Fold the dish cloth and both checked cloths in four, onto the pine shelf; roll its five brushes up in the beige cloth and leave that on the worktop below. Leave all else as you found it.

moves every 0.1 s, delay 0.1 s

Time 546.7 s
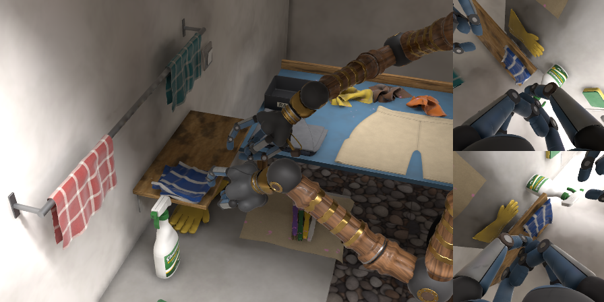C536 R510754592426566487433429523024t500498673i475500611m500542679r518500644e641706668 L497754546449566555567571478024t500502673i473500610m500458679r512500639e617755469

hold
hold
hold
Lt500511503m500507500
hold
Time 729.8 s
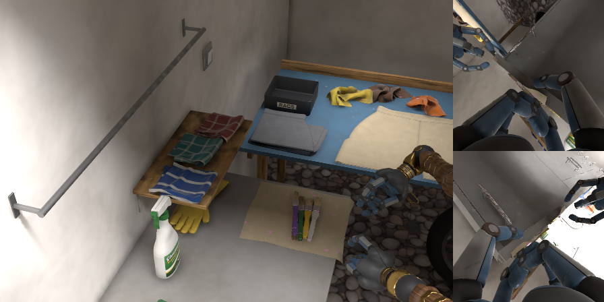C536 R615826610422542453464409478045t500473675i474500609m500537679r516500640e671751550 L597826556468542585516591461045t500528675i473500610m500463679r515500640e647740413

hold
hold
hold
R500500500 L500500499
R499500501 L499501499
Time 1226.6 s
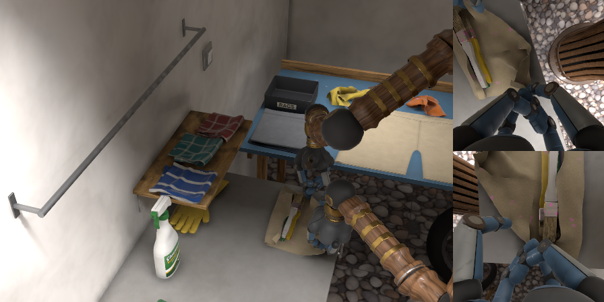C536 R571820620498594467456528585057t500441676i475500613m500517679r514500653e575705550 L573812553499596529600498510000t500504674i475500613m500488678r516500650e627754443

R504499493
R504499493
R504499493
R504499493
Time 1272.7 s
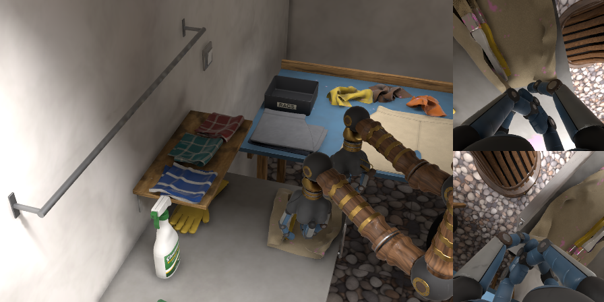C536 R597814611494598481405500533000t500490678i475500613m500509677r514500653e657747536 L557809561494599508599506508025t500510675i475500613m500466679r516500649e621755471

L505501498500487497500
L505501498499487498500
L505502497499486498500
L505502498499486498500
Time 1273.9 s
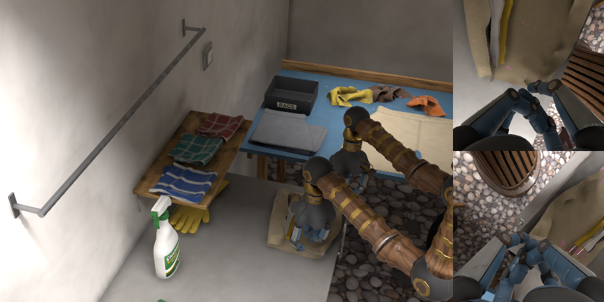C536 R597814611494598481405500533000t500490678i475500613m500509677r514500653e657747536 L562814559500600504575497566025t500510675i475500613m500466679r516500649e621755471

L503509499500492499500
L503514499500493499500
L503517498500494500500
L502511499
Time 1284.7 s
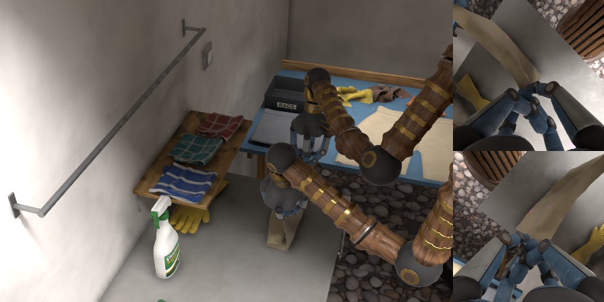C536 R564789627491596474406500533000t500490678i475500613m500509677r514500653e601730545 L542785563511594532595500468000t500507676i475500613m499489678r516500649e613754481

R490500503501500501500e486489502 L488499503500499501500
R489500503e485489502 L487499504500499502500
R489500503e484488503 L487500504
R489502504501500501500e482485502 L487502504501499502500
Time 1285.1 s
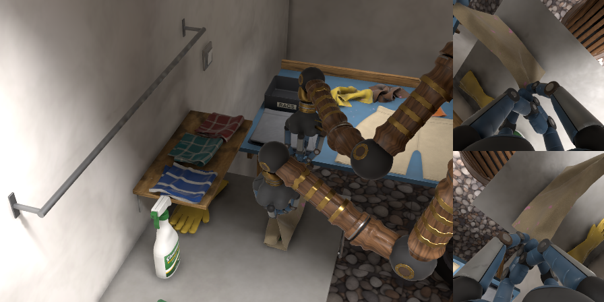C536 R559789628490596475406499533000t500490678i475500613m500509677r514500653e595725546 L535785564509594533595502468000t500507676i475500613m499489678r516500649e611753484

R488503504e480482502 L487504505501499503500
R488504503501501501500e481482502 L487505504
R489504503501501501500e487488504 L487505504500499502500
R490504503501500501500e493495505 L487506504501499503500
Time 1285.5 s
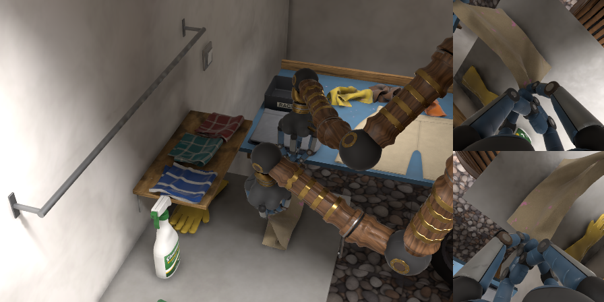C536 R554791630489596475406498533000t500490678i475500613m500509677r514500653e587718546 L530787566507594534595504469000t500507676i475500613m499489678r516500649e609752488

R491504503501500501500 L489506504
R491505503 L490506503501499502500
R492506502501500502500 L490507503501499503500
R493506502 L491507502501499503500
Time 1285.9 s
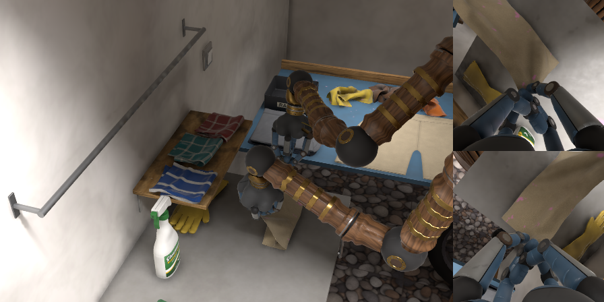C536 R549794632488596476406496533000t500490678i475500613m500509677r514500653e585717548 L523791569503594535595507470000t500507676i475500613m499490678r516500649e607751490

R494506502 L493506502501499502500
R494505502500501501500 L493506502501499502500
R495505502 L494507502501499502500
R496505501501500501500 L495506501
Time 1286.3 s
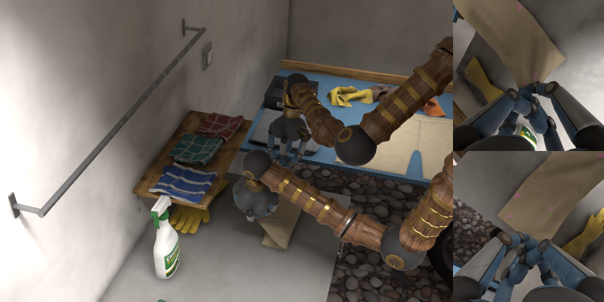C536 R546797633486596476406495534000t500490678i475500613m500509677r514500653e585717550 L519794570500593536595510472000t500507676i475500613m499490678r516500649e606751491

R497503500501500501500 L497504500500500502500
R499501499 L499502500e501499505
hold
hold
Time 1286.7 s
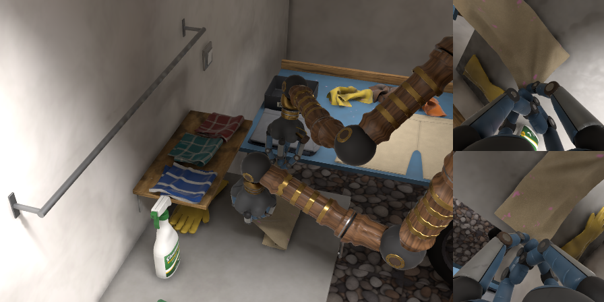C536 R544798633485596477406494534000t500490678i475500613m500509677r514500653e585717551 L518796570499593536595512472000t500507676i475500613m499490678r516500649e606751491

R501499500
hold
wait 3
R499501500 L499502500
R497504500501500501500 L497505501500499501500
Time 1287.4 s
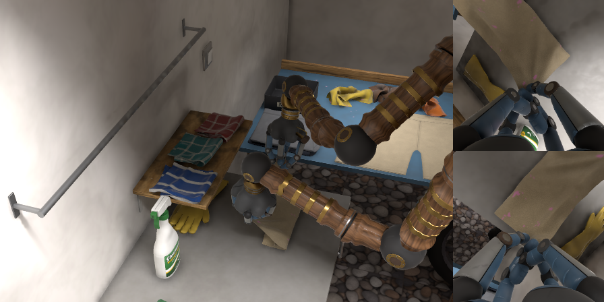C536 R544798634485596477406494534000t500490678i475500613m500509677r514500653e585718551 L518796570499593536595512472000t500507676i475500613m499490678r516500649e607751491

R496507501 L496508501499499502500
R496508501 L496509501
R495508502501501501500 L495511502499500502500
R495509502 L495512502499499503500
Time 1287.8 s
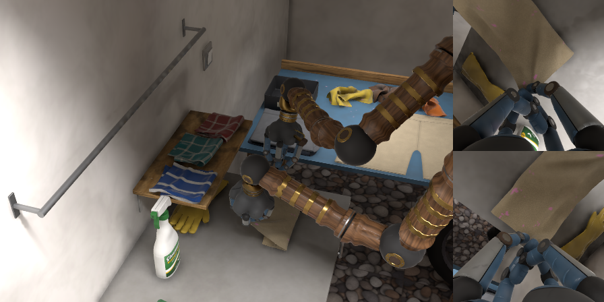C536 R542801634485596477406493534000t500490678i475500613m500509677r514500653e585718552 L516800571497593535595514472000t500507676i475500613m499490678r516500649e606750492

R496510502501500501500e498500505 L496513502
R497511501501500501500 L496513501501499502500
R497510501 L496512500501499502500
R497509500501500501500 L497510500501500502500
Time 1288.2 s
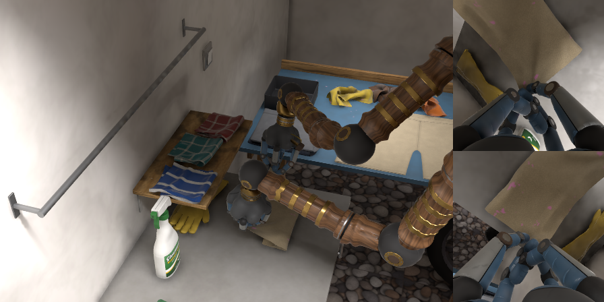C536 R540806635484596479406492534000t500490678i475500613m500509677r514500653e585719553 L513806572494594535595516473000t500507676i475500613m499490678r516500649e606750492

R498508500 L498509501500500502500
R500506500 L499507500
R500503500 L499503500
L500500499501500501500
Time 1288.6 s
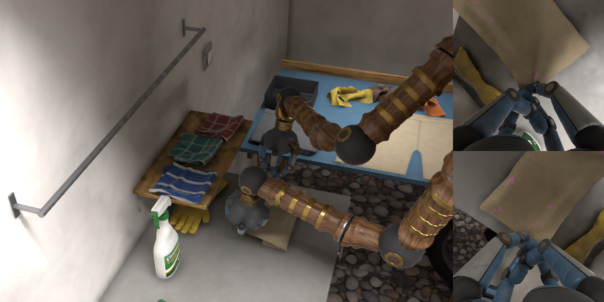C536 R538810636483596479407491534000t500490678i475500613m500509677r514500653e586720554 L511810573492593535595518474000t500507676i475500613m499490678r516500649e606750492

L501499499
hold
hold
R501499499
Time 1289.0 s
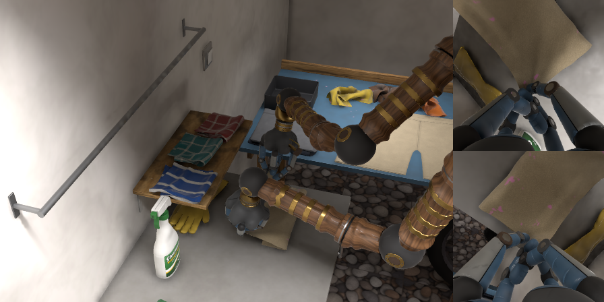C536 R538810636483596479407491534000t500490678i475500613m500509677r514500653e586720555 L511810573491593536595519474000t500507676i475500613m499490678r516500649e606750492

hold
R501499499
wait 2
R500505499 L500506500499499501500
R498511499501500500500 L499512500498499502500
R499514500502501500500 L500513500498500502500
R500514500 L501512500498500502500
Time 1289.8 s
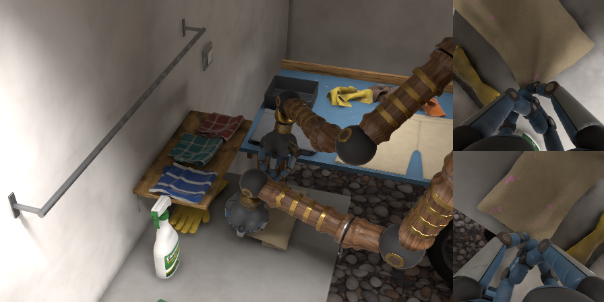C536 R538813636483596480407491534000t500490678i475500613m500509677r514500653e586721555 L511813573490593534595520474000t500507676i475500613m499490678r516500649e606750492

R501514500502500500500e501502504 L502513499497500502500
R502512499 L503512499497500502500
R502507499501500500500 L502507500
R502502499
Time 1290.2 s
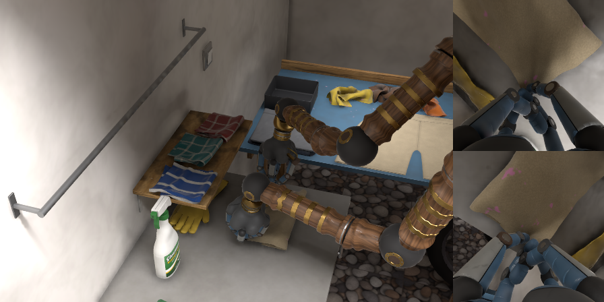C536 R537819636483597482407490534000t500490678i475500613m500509677r514500653e588722556 L511819573487594531594521473000t500507676i475500613m499490678r516500649e606750492

hold
L501499499
Lm501494501
hold
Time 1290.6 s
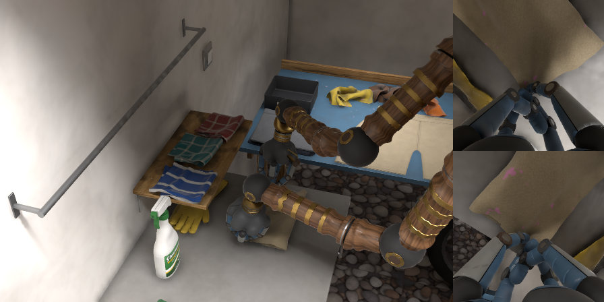C536 R538820636483597482407490535000t500490678i475500613m500509677r514500653e588722555 L511820573487594530594521473000t500507676i475500613m499490678r516500649e606750492

Lm501494501
Lm500494501
Lm500494500
Lm500494501
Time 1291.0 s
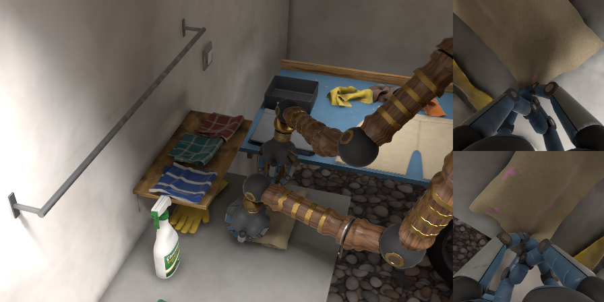C536 R538820636483597482407490535000t500490678i475500613m500509677r514500653e588722555 L511820573487594530594521473002t500504674i475500613m500482679r516500649e606750492

Lm500494500
Lm500494500
Lm500494500
Lm500494500
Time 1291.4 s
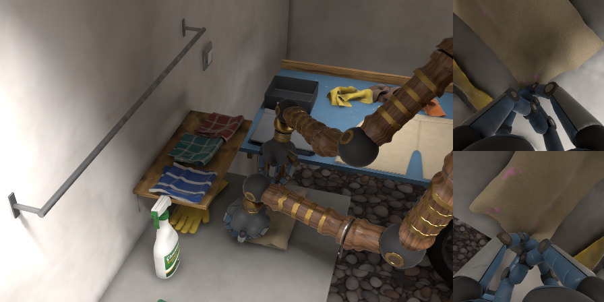C536 R538820636483597482407490535000t500490678i475500613m500509677r514500653e588722555 L511820573487594530594521473009t500504674i475500613m500475679r516500649e606750492

Lm500494500
Lm500494500
Lm500494500
Lm500494500
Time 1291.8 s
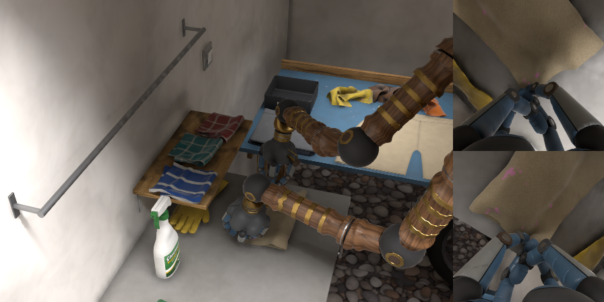C536 R538820636483597482407490535000t500490678i475500613m500509677r514500653e588722555 L511820573487594530594521473016t500504674i475500613m500469679r516500649e606750492

Rm500506501 Lm500493500
Lm500493500
Rt500509495m500506501 Lm500493500
Rt500505497m500506500
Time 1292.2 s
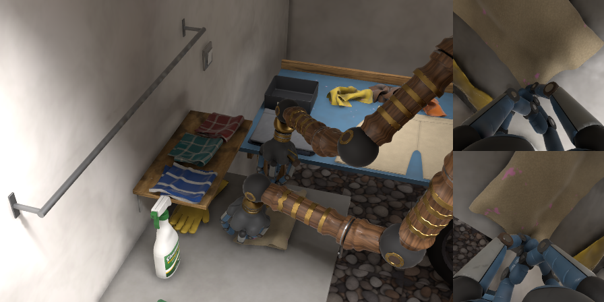C536 R538820636483597482407490535000t500496674i475500613m500515679r514500653e588722555 L511820573487594530594521473023t500504674i475500613m500461679r516500649e606750492

Rm500506500
Rm500506500 Lm500499500
Rm500506500
Rm500506500
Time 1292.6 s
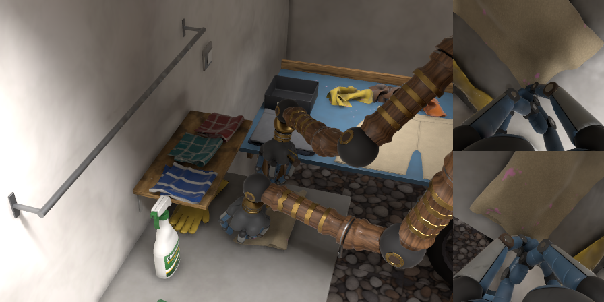C536 R538820636483597482407490535003t500499673i475500613m500521678r514500653e588722555 L511820573487594530594521473027t500504674i475500613m500458679r516500649e606750492

Rm500506500
Rm500506500
Rm500506500
Rm500506500
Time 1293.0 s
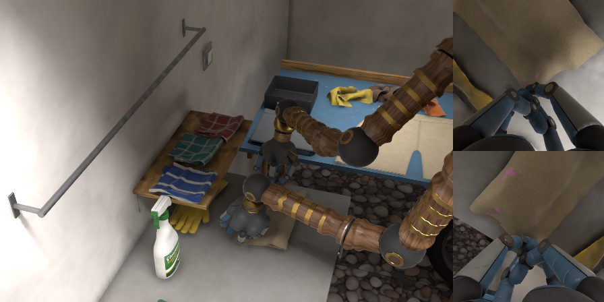C536 R538820636483597482407490535009t500499673i475500613m500527678r514500653e588722555 L511820573487594530594521473027t500504674i475500613m500458679r516500649e606750492

Rm500506500
Rm500507500
Rm500508500
Rm500508501
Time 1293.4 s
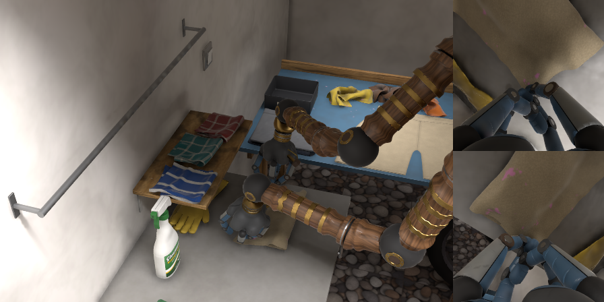C536 R538820636483597482407490535017t500499673i475500613m500535678r514500653e588722555 L511820573487594530594521473027t500504674i475500613m500458679r516500649e606750492

hold
hold
hold
R501494499 L501494499500500499500
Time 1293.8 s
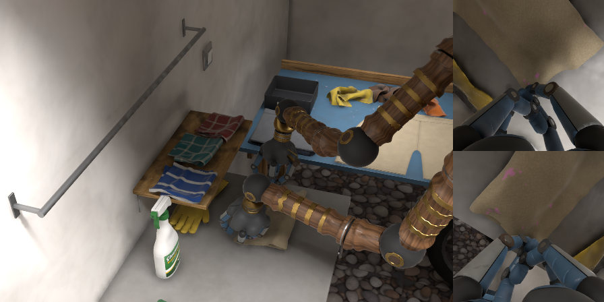C536 R538820636483597482407490535023t500499673i475500613m500541679r514500653e588722555 L511820573487594530594521473027t500504674i475500613m500458679r516500649e606750492

R501488499 L502488499
R502484499 L503484500500500499500
R503484498 L504484500501500498500
R503484496500500499500 L506483501501501497500
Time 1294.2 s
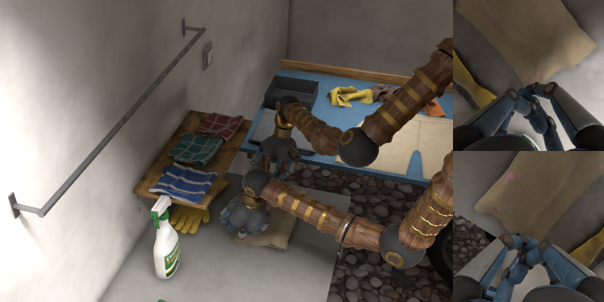C536 R538815635483597482407490535023t500499673i475500613m500542679r514500653e588722554 L512815573489595531594520473027t500504674i475500613m500458679r516500649e606750492

R505484493499500498500 L509484501500501496500
R507483489499499498500 L515484503501501496500
R510484486498499498500e498494489 L520485505501502495500
R512487483e499494488 L523487505500502495500
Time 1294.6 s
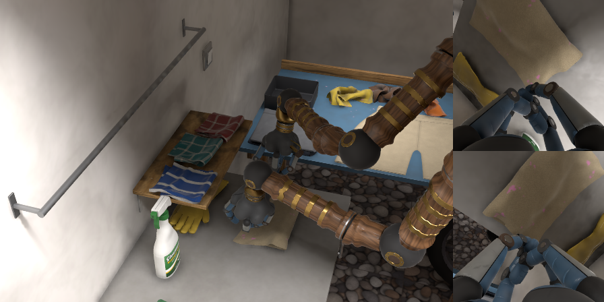C536 R540808632485597482406492534023t500499673i475500613m500542679r514500653e588720550 L517808574494595532595515472027t500504674i475500613m500458679r516500649e607750492

R512491482498499498500 L525491505500501495500
R512495483498499497500 L525496504501501495500
R512498485 L523498504501502495500
R511500485498499498500 L521499504500502495500
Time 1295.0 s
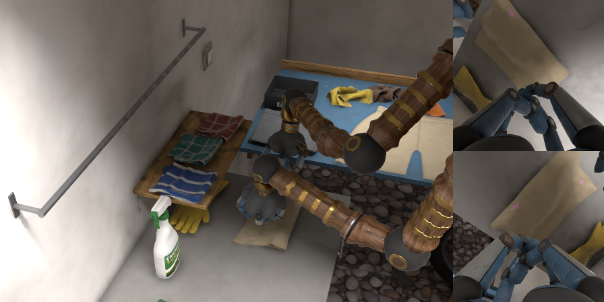C536 R545805624488597479406496534023t500499673i475500613m500542679r514500653e589719543 L528805576502594533595508470027t500504674i475500613m500458679r516500649e609751490

R511500486 L521500503500501496500
R510500487499500498500 L520500503500501496500
R509500488499500498500 L518499502500501496500
R508499490 L515499502500501497500
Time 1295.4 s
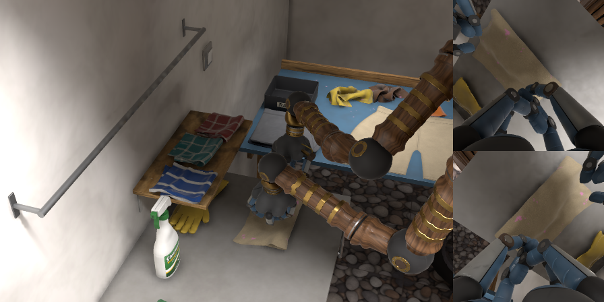C536 R550805618491597477406499533023t500499673i475500613m500542679r514500653e592719538 L537805578508594532595503469027t500504674i475500613m500458679r516500649e611752489

R507499492499499499500 L513500501500501498500
L508500501
hold
hold
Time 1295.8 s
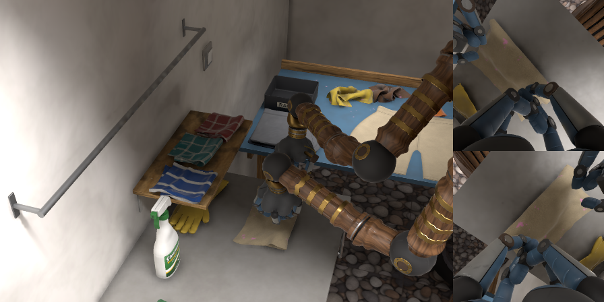C536 R552805616492597477405500532023t500499673i475500613m500542679r514500653e594719536 L541805578511594532595500468027t500504674i475500613m500458679r516500649e612752488

hold
L501499499t500511503m500492500
hold
Lt500511503m500492500
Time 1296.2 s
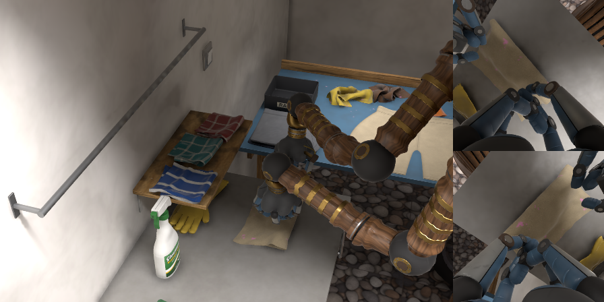C536 R552805616492597476405500532023t500499673i475500613m500542679r514500653e594719536 L541805578511594532595500468034t500508676i475500613m500455679r516500649e612752488

Lt500511502m500493500
Lt500511502
Lt500511502
Lt500511501m500498500
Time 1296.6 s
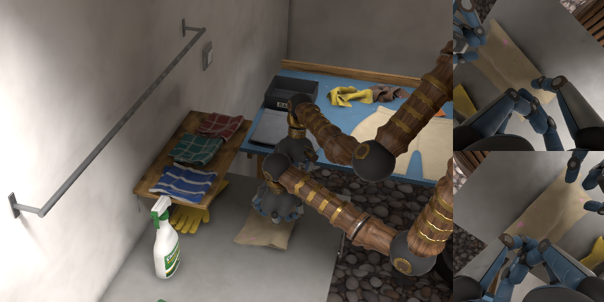C536 R552805616492597476405500532023t500499673i475500613m500542679r514500653e594719536 L541805578511594532595500468057t500523679i475500613m500446679r516500649e612752488

Lt500511501
Lt500511501
Lt500511500
Lt500511500
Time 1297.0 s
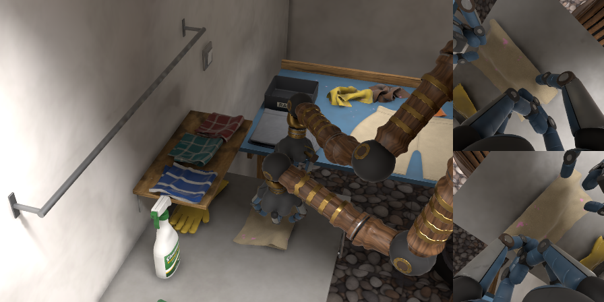C536 R552805616492597476405500532023t500499673i475500613m500542679r514500653e594719536 L541805578511594532595500468071t500536680i475500613m500445679r516500649e612752488

Lt500511499
Rt500492503m500508500 Lt500511499
Rt500489503 Lt500509499
Rt500489503m500508500 Lt500507500
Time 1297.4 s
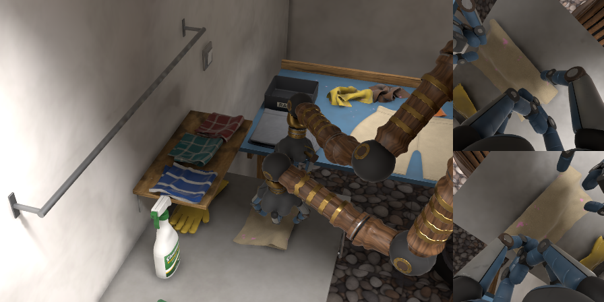C536 R552805616492597476405500532030t500495674i475500613m500545679r514500653e594719536 L541805578511594532595500468085t500549679i475500613m500445679r516500649e612752488

Rt500489503m500509500
Rt500489502m500509500
Rt500489502m500509500
Rt500489502m500510500
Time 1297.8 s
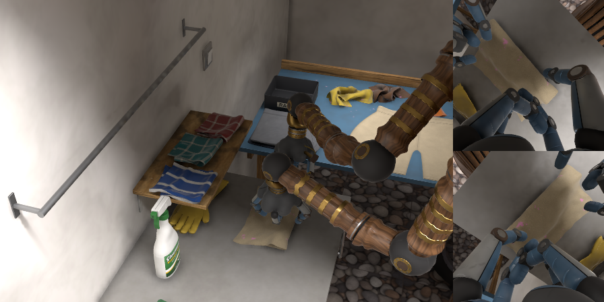C536 R552805616492597476405500532055t500481677i475500613m500555679r514500653e594719536 L541805578511594532595500468090t500554679i475500613m500445679r516500649e612752488

Rt500489501m500508500
Rt500489501
Rt500489500
Rt500489500
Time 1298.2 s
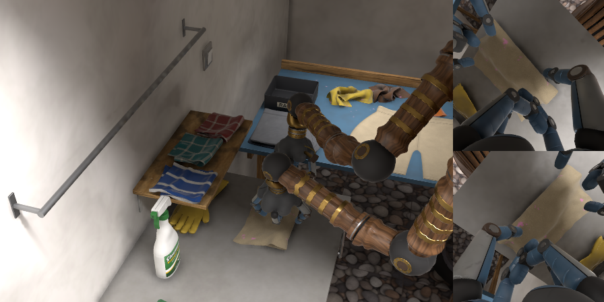C536 R552805616492597476405500532076t500468679i475500613m500564679r514500653e594719536 L541805578511594532595500468090t500554679i475500613m500445679r516500649e612752488

Rt500489499
Rt500488500
Rt500485501
Rt500484501
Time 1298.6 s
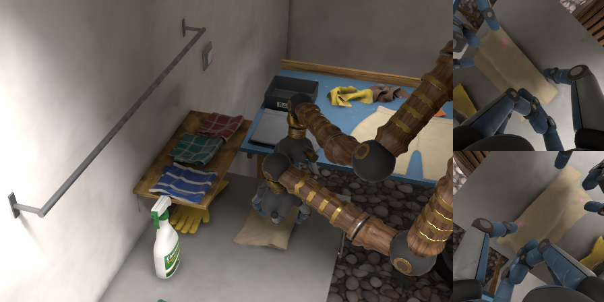C536 R552805616492597476405500532091t500453679i475500613m500564679r514500653e594719536 L541805578511594532595500468090t500554679i475500613m500445679r516500649e612752488

Rt500484500
hold
hold
R501500499
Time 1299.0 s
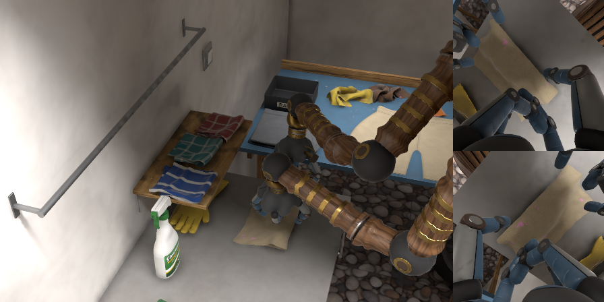C536 R552805616492597476405500532109t500436679i475500613m500564679r514500653e594719536 L541805578511594532595500468090t500554679i475500613m500445679r516500649e612752488

R501502499 L501501500
R501504499 L501504500
R501505499 L501505500
R501505500 L501505499
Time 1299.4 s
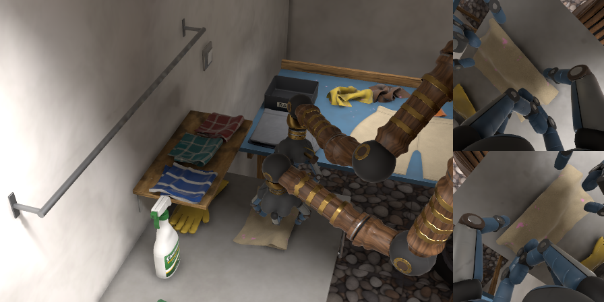C536 R552806616492597476405500532109t500435679i475500613m500564679r514500653e594720536 L541806579511594532595500468090t500554679i475500613m500445679r516500649e612752488

R501504500 L501505499
R501504500 L501505500
R501505499e497499503 L501504500
R501505499 L501504499
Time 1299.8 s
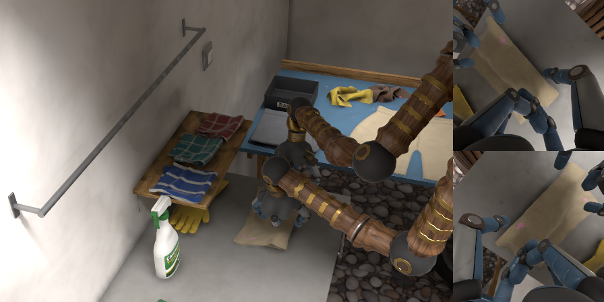C536 R552809616492597476405500532109t500435679i475500613m500564679r514500653e594721537 L541809579511594532595500468090t500554679i475500613m500445679r516500649e612752487

R501504499 L502505499
R501505499 L502505500
R501505499 L501505500
R501505500 L501505500
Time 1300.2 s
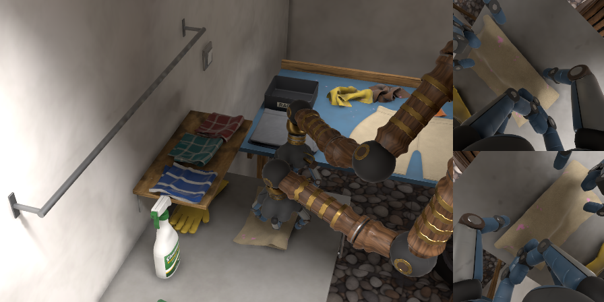C536 R552811615492597476405500532109t500435679i475500613m500564679r514500653e594721537 L541811579511594532595500468090t500554679i475500613m500445679r516500649e612752487

R501504500 L501505500
R501504499 L501505500
R501505499 L501504499
R501505499 L501504499
